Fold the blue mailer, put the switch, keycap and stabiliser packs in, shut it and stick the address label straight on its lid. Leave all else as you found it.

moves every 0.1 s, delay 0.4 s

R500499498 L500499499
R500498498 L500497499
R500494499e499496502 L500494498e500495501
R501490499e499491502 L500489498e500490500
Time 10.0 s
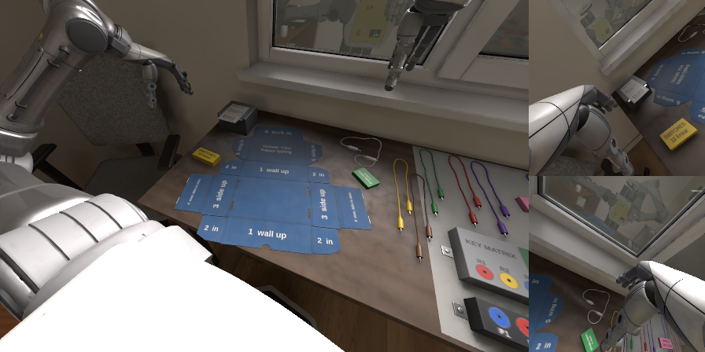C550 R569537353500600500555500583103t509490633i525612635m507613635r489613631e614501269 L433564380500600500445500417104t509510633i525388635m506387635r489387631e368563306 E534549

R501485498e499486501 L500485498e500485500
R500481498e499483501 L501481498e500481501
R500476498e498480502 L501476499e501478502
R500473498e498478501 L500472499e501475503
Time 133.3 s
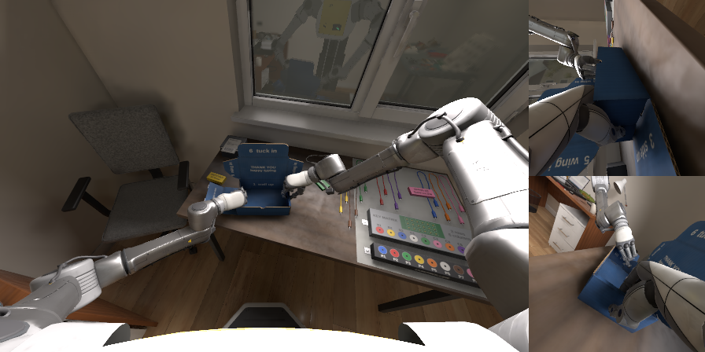C548 R528665365483599501401483501000t517542631i518561633m507549565r489546561e600554328 L474666370500556583402515490000t517456634i518444636m507451568r489453560e387623271 E500549

Rt501521492m499500505 Lt502468484
Rt501521491 Lt502468484
Rt501521491 Lt502468484
Rt501521491 Lt502468484
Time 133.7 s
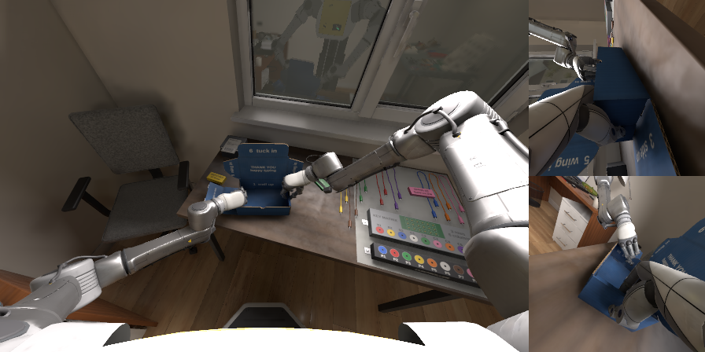C548 R527665365489599502401489501000t517541632i518560632m508548563r489547560e597551329 L474666370500556583402515490000t517456634i518444636m507451568r489453560e387623271 E500549

R501517498498500502500t501512496i502490496m500500502 Lt502468484
R502511498498500507500t500501500i500499500m500500501 Lt501468484
R503506498499500510500t500499500i500501500 Lt501468484
R504502498499500511500 Lt501468484
R504500498499500509500i500501500 Lt501468484
R503500498500500506500t500501499i500501500 Lt501468484
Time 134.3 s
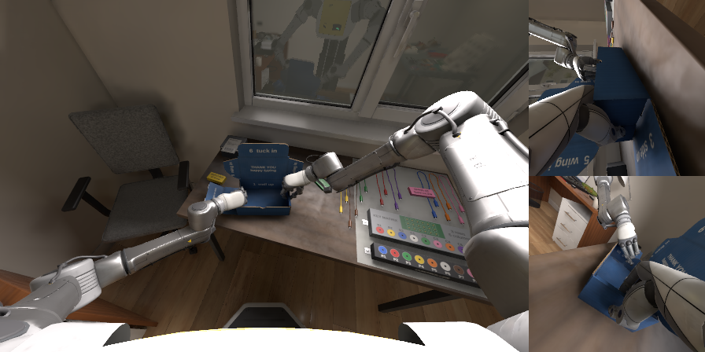C549 R527665365487599501401487501000t517539632i518560632m507549563r489547560e598552329 L474666370500557582402515490000t517456634i518444636m507451568r489453560e387622270 E500549

R502500498500500504500t499496500i499506501m500499501r500499501 Lt501468484
Rt498491501i499511502m500498508r500498505 Lt501468484
Rt498490502i499512502m500498509r500499506 Lt501468484
Rt499494502i499507502m500499514r500499506 Lt501468484
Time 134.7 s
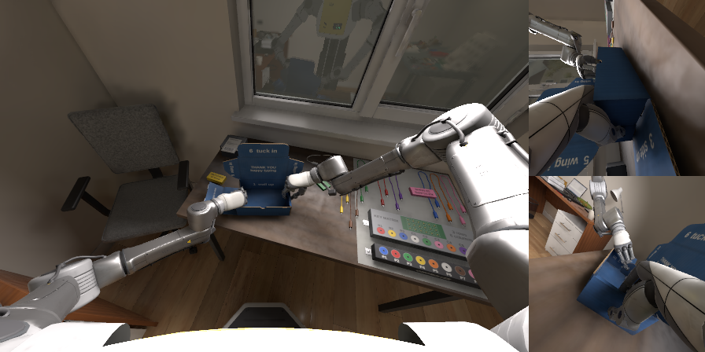C549 R528665363474597500403474501002t517537632i518562633m507549564r489547560e603556325 L474666368500557582402515490000t517456634i518444636m507451568r489453560e386622269 E500549

Rr500499505 Lt501468484
Rt501503500i500498500m500501510r500498505 Lt500482493i503517494
Rt501506500i500494500m500502506 Lt500498500i500502500
Rm500502504 Lt500501500i500499500
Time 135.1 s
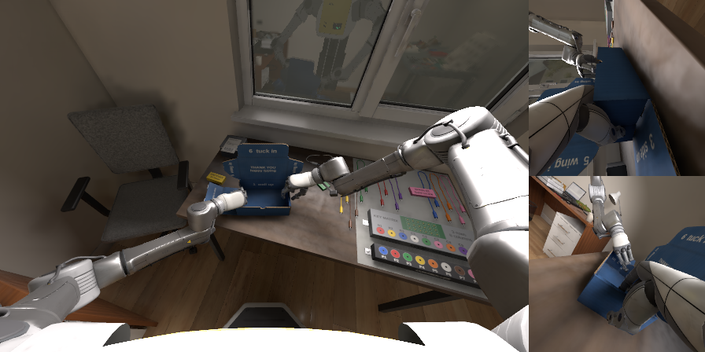C549 R528664363472596500404472501015t515528633i517574635m507546571r489545566e604557324 L474666368500557582402515490000t517456634i518444636m507451568r489453560e386622269 E500549

Ri500495500
Rt500503500i500494500 Lt500499499i500498500
Rt501503500i501494500m499501504 Lt500499499i499497500
Rt501503500i501494500 Lt500502499i499492500
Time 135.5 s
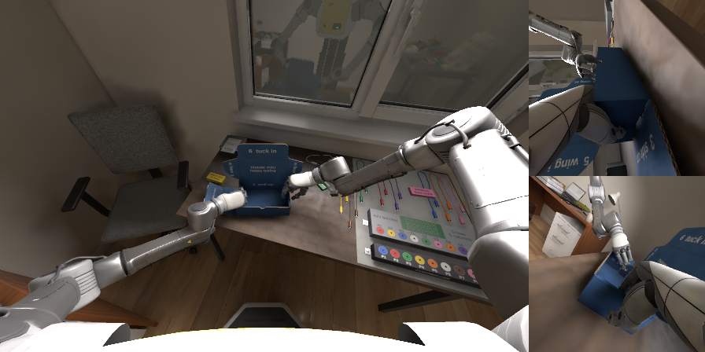C549 R528664363472596501404472501013t515530634i516573635m507545577r489543571e605557324 L474666369500557582402515490000t517457634i518444636m507451568r489453560e386622269 E500549

Rt501504500 Lt499506499i498485500m500502504r500502505
Ri500499499 Lt498511499i498484498m500501505
Rt501503500 Lt498509500i499490499m500501511r500501506
Rt501503500 Lt499505501i500497500r500501506
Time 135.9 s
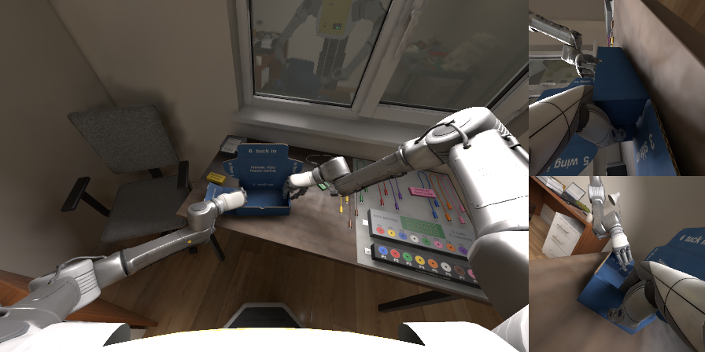C549 R528664363472596501404471501005t516534634i517566636m507546576r489543571e605557324 L474666369500557582402515490000t517460635i518444636m507451568r489453560e387622269 E500549

Rt501503500 L500501500t500500501i500501501m500500508r500501505
Rt501503500i499500500 Lm500499509
Rt500499500i500499500 Lm500499508r500500502
Rt500506498i501492498m500501503r500500499 Lr500500501
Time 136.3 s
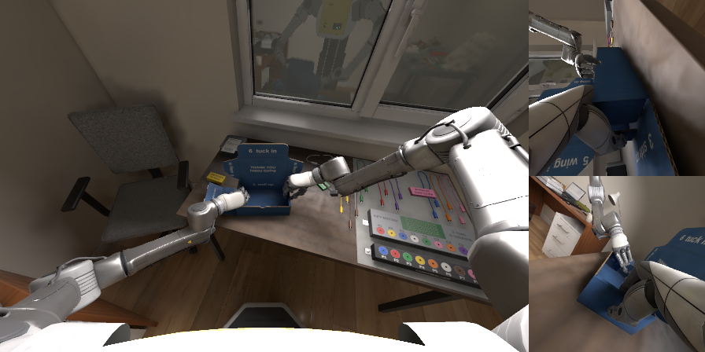C549 R528664363472596501404472501001t517539634i517565635m507546576r489543571e605557324 L474666369500556583402515490014t515470634i516427635m507453575r489455566e387623269 E500549

Rt501514495i503484495m500501500r500500497 Lm499499502
Rt502520492i504480492m500501498 Lm499499501
Rt502519492i503481492m500500497r500500497 Lm499499500
Rt502520492m500500497r500500497
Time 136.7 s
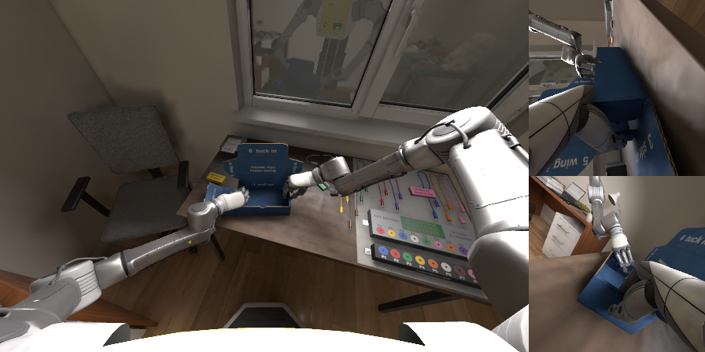C549 R528664363472596501404472501000t517540634i517566636m507546576r489543571e605557324 L474667369500556583402515490013t515470635i516429636m507452585r489456571e387623268 E500549

Rt502519493m500500497r500500497 Lm500500499
Rt502519493m500500497r500500497 L500499499m500501498
Rt502519493m500500497r500501497 L500497499m501501497
Rt502519493m500501497r500501497 L500490498499500501500m501501497
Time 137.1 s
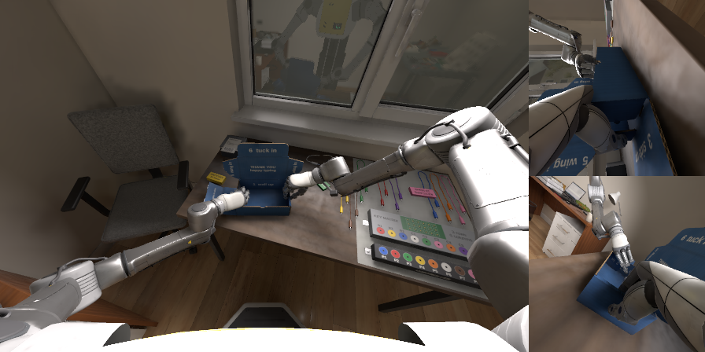C549 R528664363472596501404472501000t517542633i517562635m507547573r489543568e605557324 L474667369500556583402515489014t515470635i516429636m506451586r489456571e387623268 E500549

Rt502519493r500501497 L500478496495500504500m501501497e477461536
Rt502519493r500501498e494500503 L498469494492500506500m500501497
Rt502519493r500501498 L497467493490500507500
Rt502519493r500501499 L494469493489501506500
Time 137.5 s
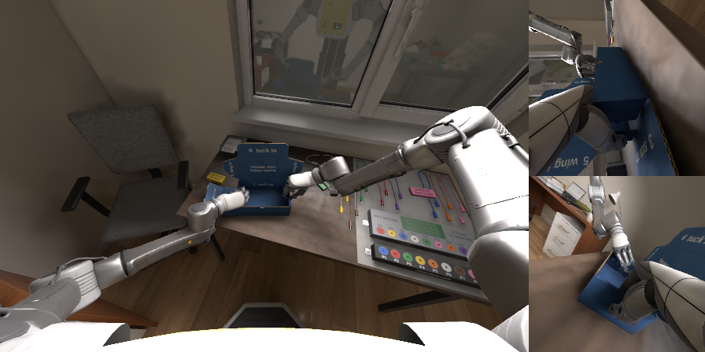C549 R528664363472596500404472501000t517542633i517562635m507547569r489544564e605557324 L474666368500557582402515489013t515470635i516429636m507452584r489456571e387623268 E500549

Rt502519493r500502499 L488474494489502503500
Rt502519493 L481481495489503497500
Rt502519493 L474489497488505492500
Rt502519493 L468494499488506489500
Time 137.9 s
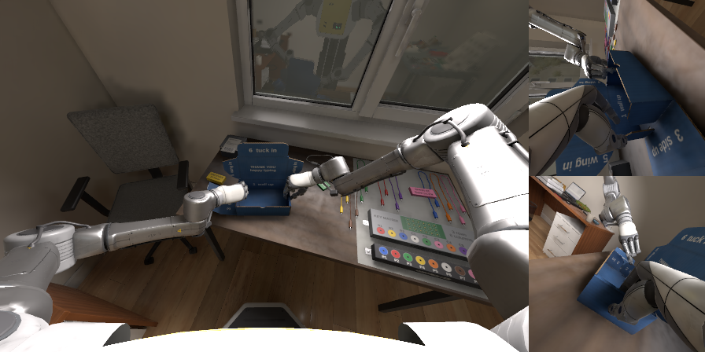C549 R528664363472596500404472501000t517542633i517562635m507548568r489545561e604556324 L473656366496564577401507488013t515470635i516429636m507453581r489456571e378604284 E500549

Rt502519493 L466496501488506487500
Rt502519493 L466496501488506487500
Rt502519493 L465496500489506487500
Rt502519493 L465497500489506487500
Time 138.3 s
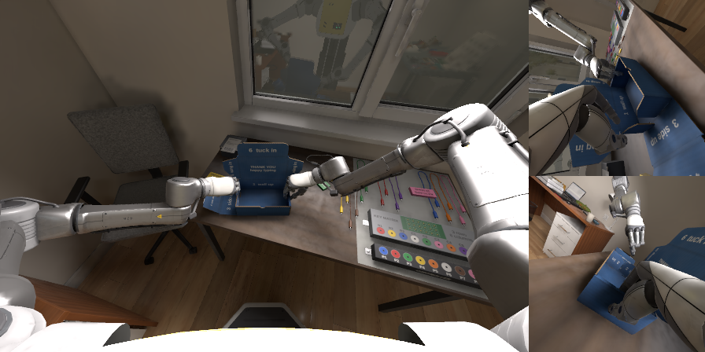C549 R528664363472596500404472501000t517542634i517563635m507548568r489547560e604556324 L466648363501575566401508492012t515470635i516429636m507453581r489456571e369585288 E500549

Rt502519493 L466498500488506487500
Rt502519493 L472498500490505490500
Rt501519492 L486499500495503495500
Rt501519492
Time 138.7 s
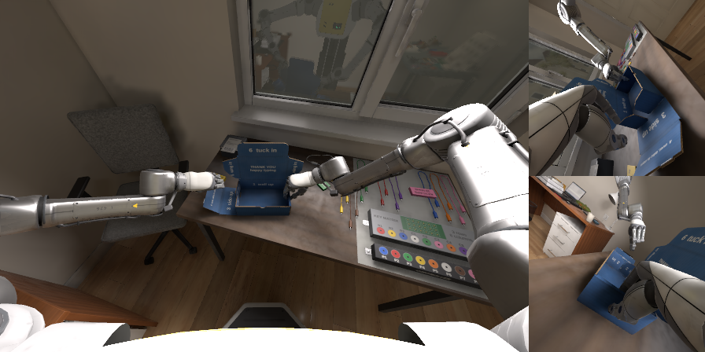C549 R528664363472596500404472501000t517542634i517563635m507548568r489547560e604556324 L451647363523583550404528498012t515470635i516429636m507453581r489456571e362573284 E500549

Rt501519493
Rt501519493
Rt501519493
Rt501519493
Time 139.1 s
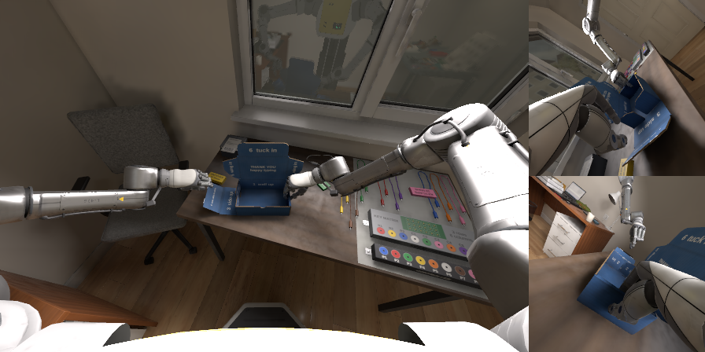C549 R528664363472596500404472501000t517542634i517563635m507548568r489547560e604556324 L442646363536585539408539500012t515470635i516429636m507453581r489456571e361566285 E500549

Rt501519493 L501499498
Rt501519493
Rt501519492
Rt501519492
Rt501519492
Rt501519493 L498501500500500499500
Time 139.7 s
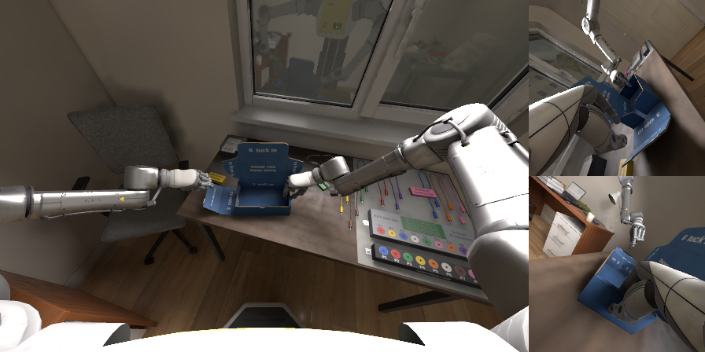C549 R528664363472596500404472501000t517542634i517563635m507548568r489547560e604556324 L443646363536585539408539500012t515470635i516429636m507453581r489456571e361566285 E500549

Rt501519493 L483511500500500494500
Rt501519493 L466523500500500488500
Rt501519493 L461530499500499486500
Rt501519493 L468533500500499487500
Rt501519492 L485533500501500492500
Rt501519492 L501531500501500496500
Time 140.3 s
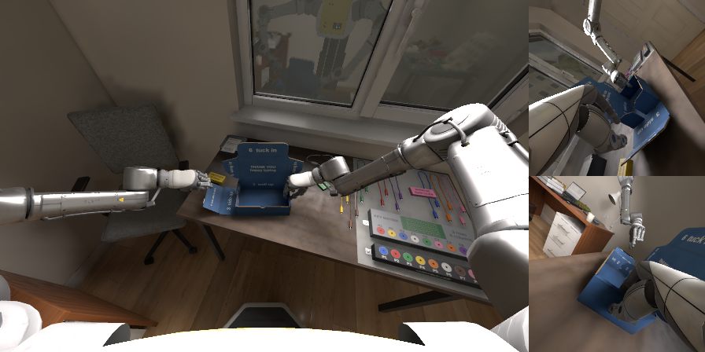C549 R528664363472596500404472501000t517543634i517563635m507548568r489547560e604556324 L440648363539584539409542500012t515470635i516429636m507453581r489456571e360568284 E500549

Rt501519492 L514521500500499498500
Rt501518493 L521509499
Rt501518493 L525499499500500499500
Rt501518493 L527496499500501498500
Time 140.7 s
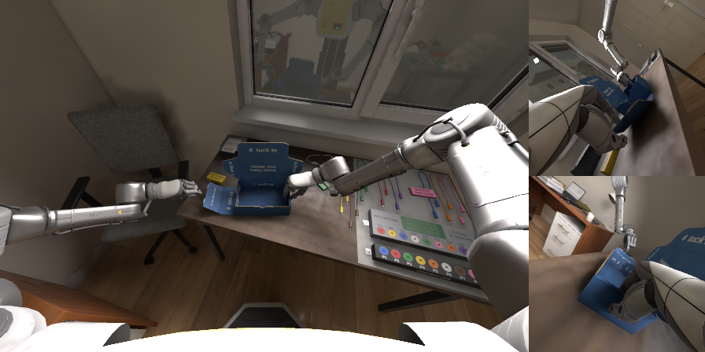C549 R528664363472596500404472501000t517542634i517563635m507548568r489547560e604556324 L428661363553576539418557500012t515470635i516429636m507453581r489456571e364581282 E500549

Rt501518493 L527493500499501499500
Rt501518493 L525489500497502500500
Rt501518493 L524485501495504500500
Rt501518493 L523484501493505500500
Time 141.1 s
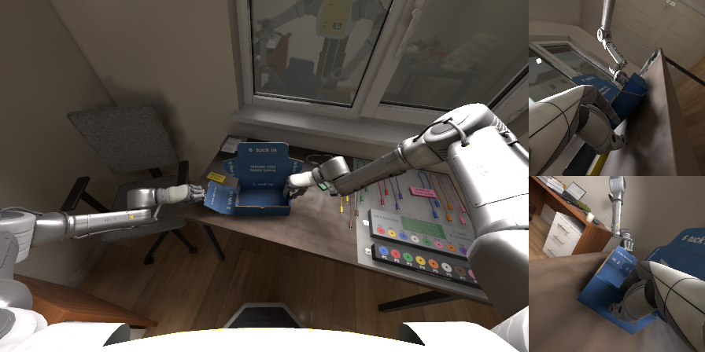C549 R528664363472596500404472501000t517543633i517563635m507548568r489547560e604556324 L435667363555574539420560500012t515470635i516430636m507453581r489456571e367588284 E500549

Rt501518493 L522483501492506499500
Rt501518493 L522483501492506498500
Rt501518493 L524485502492507497500
Rt501518493 L524487502492507496500i500497500
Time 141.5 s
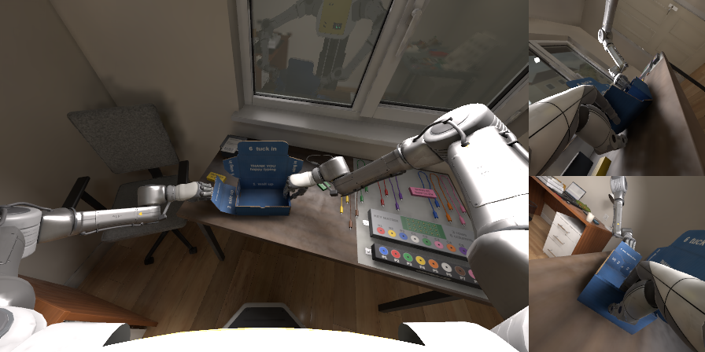C549 R528664363472596500404472501000t517543633i517563635m507548568r489547560e604556324 L446663363557575534420560500012t515470635i516430636m507453581r489456571e369587287 E500549

Rt501518493 L525491502492507495500e521499524
Rt501518493 L526494501492507494500i499496500
Rt501518493 L524498501493506496500
Rt501518493 L521501501495505499500i499496501
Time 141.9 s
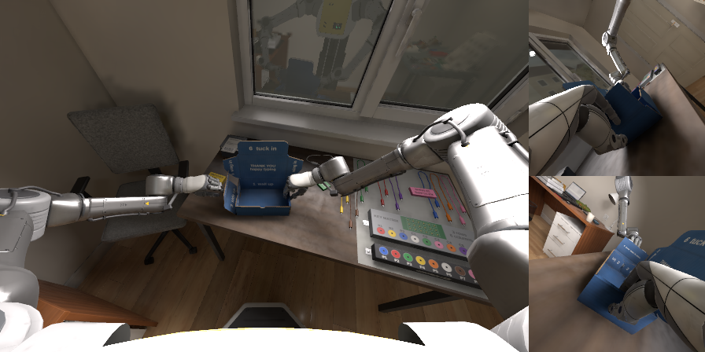C549 R528664363472596500404472501000t517543633i517563635m507548568r489547560e604556324 L455656363561576520422562500011t515470635i516431635m507453581r489456571e373582295 E500549

Rt501518493 L518502500497503502500
Rt501518493 L516503499498502506500
Rt501518493 L514506499499501512500
Rt501518493 L511507500500500517500
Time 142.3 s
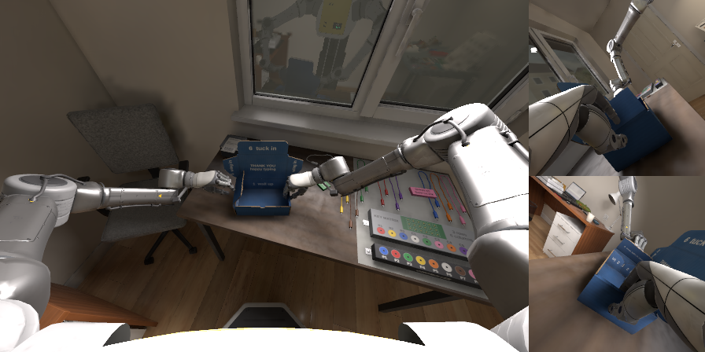C549 R528664363472596500404472501000t517543633i517563635m507548568r489547560e604556324 L466654363568573505427568500012t515470635i516430635m507453581r489456571e381583303 E500549

Rt501518493 L507510500500499517500
Rt501518493 L505513499500500515500i500501500
Rt501518493 L504511499500500510500i500502500
Rt501518493 Li500503500
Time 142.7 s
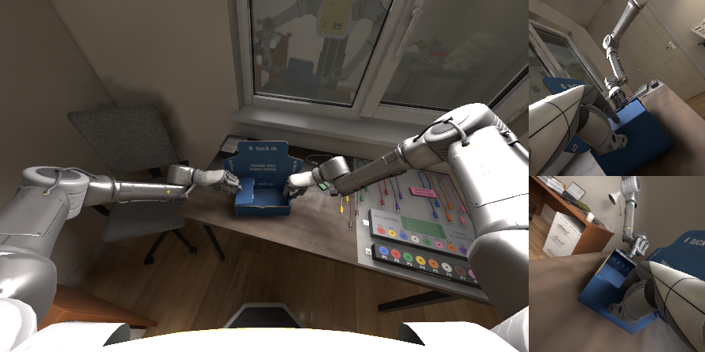C549 R528664363472596500404472501000t517543633i517563635m507548568r489547560e604556324 L472655364562579500421562500013t515470635i516427636m507453581r489456571e385581308 E500549

Rt501518493 L500501499t500498499i500504499
Rt501518493i504481492 Li500505499
Rt501518493
Rt501518493 Li501504499
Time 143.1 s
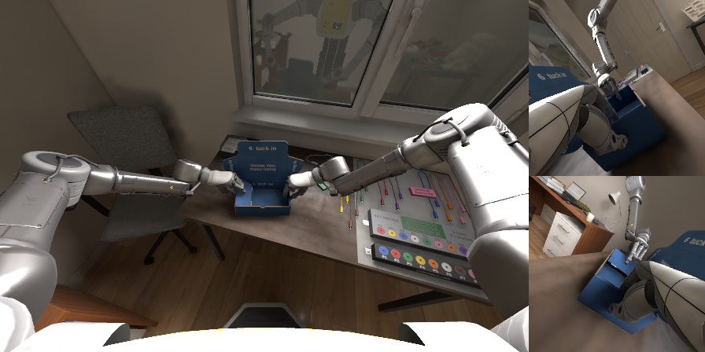C549 R528664363472596500404472501000t517543633i517563635m507548568r489547560e604556324 L473660364546589500411546500015t515471635i516425636m507453581r489456571e387575312 E500549

Rt501518493 Lt500494499i501507499m500500498r500500499
Rt501518493 L499500499t501488497i502512497m500500496r500500497
R499502498500500500500t501518493 L499502498500501499500t502479494i503520494
Rt501518493 L499504497500501498500t503470489i505527489m500500497r500500497
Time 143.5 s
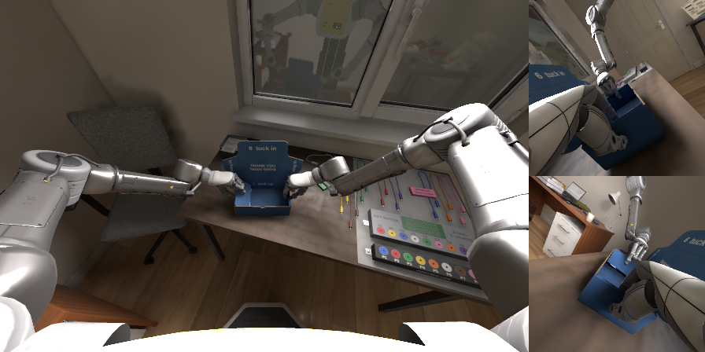C549 R528664363472596500404472501000t517543633i519563635m507548568r489547560e604556324 L473660364544590500410544500015t515471634i516427636m507453581r489456571e387574312 E500549

R500502498t501518493 L500504498500500497500t503472490i504522491m500500497r500500497
Rt502518493i501481492 L500504498t502474490i503520491m500500497r500500497
Rt502518493 L501504498t502476491i502521491m500500497r500500497
Rt502518493 L501504498t502477491m500500497r500499497
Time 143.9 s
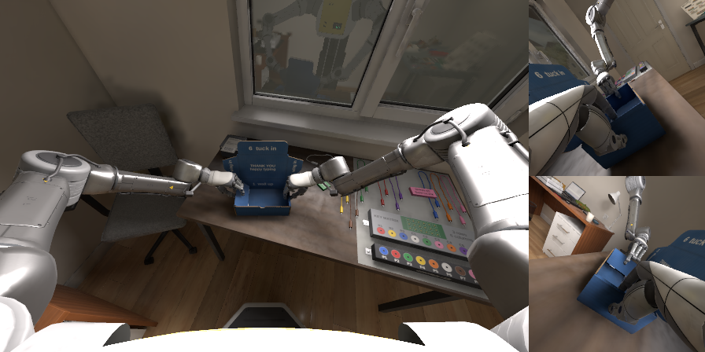C549 R528664363472596500404472501000t517543633i520563635m507548568r489547560e604556324 L473660363544590500410544500011t515469634i517431635m507453578r489456569e387575312 E500549

Rt502518493 L501505498t502478492m500500497r500499497
Rt502518493 L501506499t502478492m500500497r500499497
Rt502518493 Lt502479492i504523491m500500497
Rt502518493 L502507499500500501500t501479492m500499497r500499498
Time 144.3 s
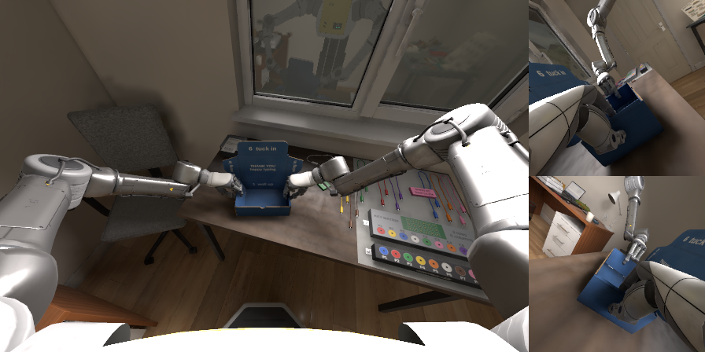C549 R528664363472596501404472501000t517543633i519563635m507548568r489547560e604556324 L472662363546589500411546500002t517462632i518435634m507453574r489456566e387577311 E500549

Rt502518493 L502509499500500503500t501479492
Rt502518493 L503510498500500504500t501479492i504523490r500499499
Rt502518493 L503511498500500505500t501480492
Rt502518493 L504512498500500506500t501481492
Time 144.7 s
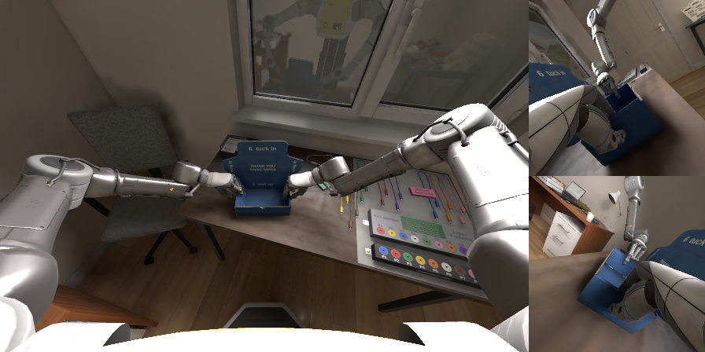C549 R528664363472596501404472501000t517543633i518563635m507548568r489547560e604556325 L472662364546589500411546500002t517462632i517435634m507453570r489455562e387577311 E500549

Rt502518493 L505513498499500507500t501482493
Rt502518493 L505514498499500507500t501483494
Rt503518493 L506515498499500507500t501483494
L506516497499500507500t501484494i504520492
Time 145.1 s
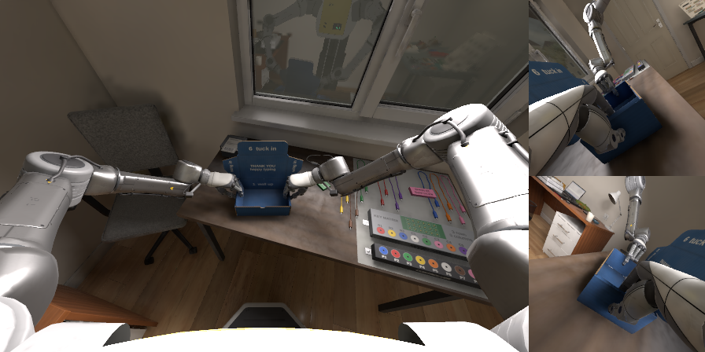C549 R528664363472596501404472501000t517543633i518563635m507548568r489547560e604556325 L472663364542591500409542500000t517459631i517435634m507452568r489454560e388575313 E500549

L506517497499500507500t501483494
L506519497499500508500t501483494
L506519497498500508500t501483494
L506519497498501508500t501482493
